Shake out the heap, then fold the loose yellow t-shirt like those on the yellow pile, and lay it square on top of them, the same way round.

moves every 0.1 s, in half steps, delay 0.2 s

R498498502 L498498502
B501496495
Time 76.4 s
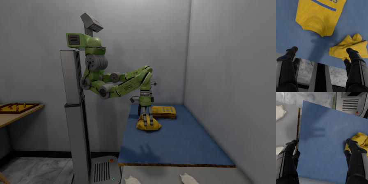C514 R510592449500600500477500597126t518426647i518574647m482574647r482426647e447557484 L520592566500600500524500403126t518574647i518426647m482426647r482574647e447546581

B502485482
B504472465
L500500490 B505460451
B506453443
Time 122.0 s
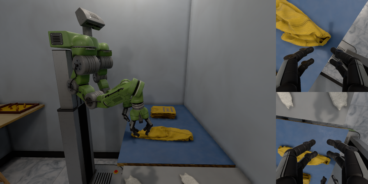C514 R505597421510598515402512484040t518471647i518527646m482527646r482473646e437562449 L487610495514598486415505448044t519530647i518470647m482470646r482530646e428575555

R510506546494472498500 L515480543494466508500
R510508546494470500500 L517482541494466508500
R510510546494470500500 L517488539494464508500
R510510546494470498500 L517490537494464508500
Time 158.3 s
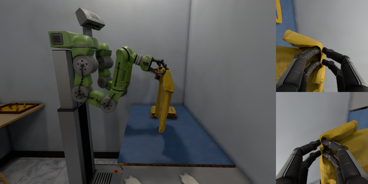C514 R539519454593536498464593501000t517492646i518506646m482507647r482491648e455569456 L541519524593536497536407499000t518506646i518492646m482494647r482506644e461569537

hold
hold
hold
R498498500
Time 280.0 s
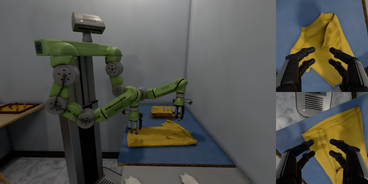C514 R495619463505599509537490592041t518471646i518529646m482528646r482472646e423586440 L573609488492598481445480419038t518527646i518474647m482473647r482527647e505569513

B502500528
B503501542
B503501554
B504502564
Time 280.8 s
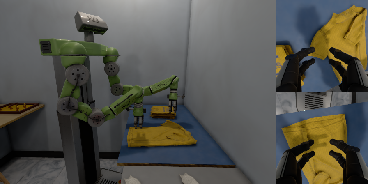C514 R502619486502599510510490599041t518471646i518529646m482528646r482472646e439586444 L570609531497598479469479407038t518527646i518474647m482473647r482527647e497569536

B504501566
B504501557
B503501546
B502501534
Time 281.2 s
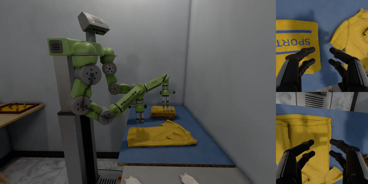C514 R502619503500599510491490599041t518471646i518529646m482528646r482472646e448586450 L560609561502598479488479403038t518527646i518474647m482473647r482527647e488569552

B501500519
hold
hold
hold
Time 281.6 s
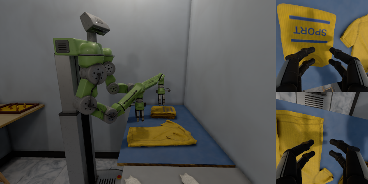C514 R502619509499599510484490598041t518471646i518529646m482528646r482472646e451586452 L555609570503598479494479402038t518527646i518474647m482473647r482527647e484569556

hold
hold
R492504500498500500500
R486508502496502500500
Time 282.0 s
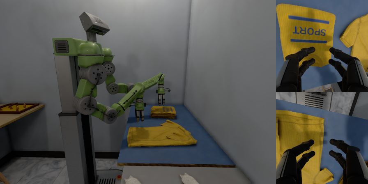C514 R502619509499599510484490598041t518471646i518529646m482528646r482472646e451586452 L555609570503598479494480402038t518527646i518474647m482473647r482527647e484569556

R478514503494504500500e490498496
R472520503494506500500e486494496 Le500500500
R468530505492506500500
R468536505490506500500
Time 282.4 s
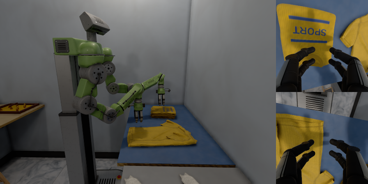C514 R498622510500600506487494599041t518471646i518529646m482528646r482472646e449586451 L556609570503598479494480402038t518527646i518474647m482473647r482527647e484568556

R474540505488506500500
R478542503490506500500
R484540503492506498500
R488536502494504498500
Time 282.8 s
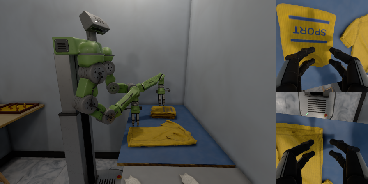C514 R492631511500600498491502600041t518471646i518529646m482528646r482472646e448588452 L555609570503598479494480402038t518527646i518474647m482473647r482527647e484568556

R492528500
R494518500
R498508498500500500500
hold
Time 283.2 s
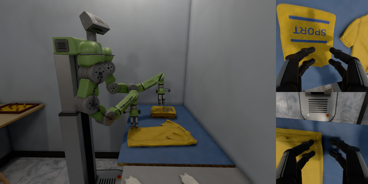C514 R491637511501600495493505600041t518471646i518529646m482528646r482472646e447591452 L555609570503598479494480402038t518527646i518474647m482473647r482527647e484568556

Rt500501500i500498500m500498500r500502500
R498500498t500506499i500490498m500490498r500509498
Rt500512497i500483495m500483495r500516495
R498502498t500512497i500484496m500484496r500516496
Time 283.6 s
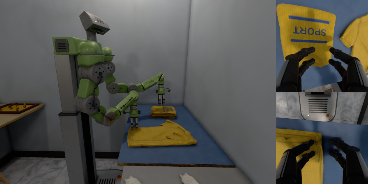C514 R491637511500600495493505600038t518473646i518526646m482526646r482474646e447591452 L555609570503598479494479402038t518527646i518474647m482473647r482527647e484568556

R498502498t500507498i500492498m500492498r500508498
R498502498t500490503i500513504m500514504r500487504
R498498498m500516504
hold
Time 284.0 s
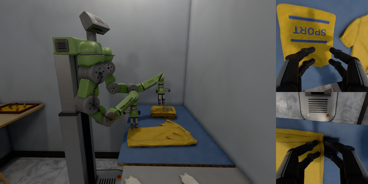C514 R491638511501600495493505600016t518482644i518515643m482514643r482485643e447591452 L555609570503598479494479402038t518527646i518474647m482473647r482527647e484568556

R498500498i500507501
Ri500505501m500503501
Ri500505501m500503501r500499500
Rt500502500i500503501m500502501r500501500
Rt500506499i500496500m500496500r500505500
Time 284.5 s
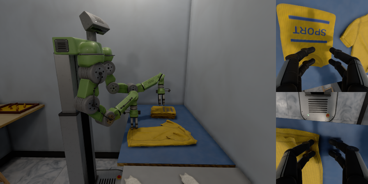C514 R491637511501600495493505600039t518472647i518527646m482527646r482472647e447591452 L555609570503598479494480402038t518527646i518474647m482473647r482527647e484568556

R498504498
Rt500506500m500495500r500505500
Rt500504500i500495500m500495500r500505500
R498504496t500504500m500495500r500505500
Rt500505500i500496500m500495500r500505500
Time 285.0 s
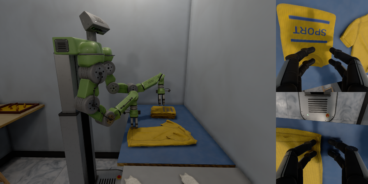C514 R491638511501600495493505600028t518479647i518523646m482522646r482478646e447591452 L555609570503598479494479402038t518527646i518474647m482473647r482527647e484568556

Rt500505500i500496500m500495500r500505500
Rt500505500i500496500m500495500r500505500
R498506498t500505500i500496500m500496500r500505500
R498504498t500505500i500496500m500496500r500505500
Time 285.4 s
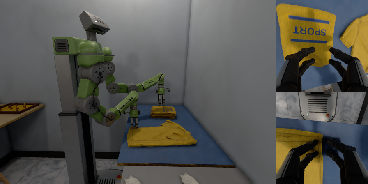C514 R491638511501600495493505600019t518484647i518519646m482517646r482483646e447591452 L555609570503598479494480402038t518527646i518474647m482473647r482527647e484568556

Rt500505500i500496500m500496500r500504500
Rt500505500i500496500m500496500r500504500
Rt500505500i500496500m500496500r500504500
Rt500504500i500496500m500496500r500504500
